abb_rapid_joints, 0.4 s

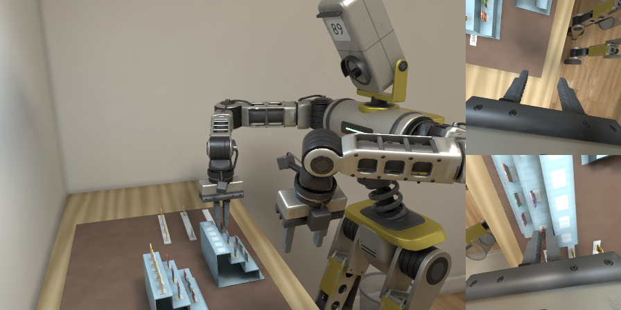R joints 90 34 -95 98 -91 84 -16, 451 -119 105, 1 0 -100, 99 -15 1, 10. L joints 112 57 -106 94 -60 85 -65, 444 243 220, -9 -33 -94, -98 18 3, 52. Torso joints 430. Base. Camera 856 816 605, -41 -86 -29, -90 43 -2
T_ROB_R: MoveAbsJ [89.8,33.6,-95.3,98.3,-91.2,84.4,-16.4], vmax, fine, tool0;
T_ROB_R: g_MoveTo 10.3;
T_ROB_L: MoveAbsJ [111.5,57.3,-105.7,94.0,-59.5,84.8,-65.3], vmax, fine, tool0;
T_ROB_L: g_MoveTo 52.3;
Set_torso [430.0];
Set_base [0.0,0.0,0.0];

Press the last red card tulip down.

T_ROB_R: MoveAbsJ [90.7,33.7,-94.7,98.5,-90.4,85.4,-16.3], vmax, fine, tool0;
T_ROB_R: g_MoveTo 8.3;
Set_base [0.1,0.0,0.0];
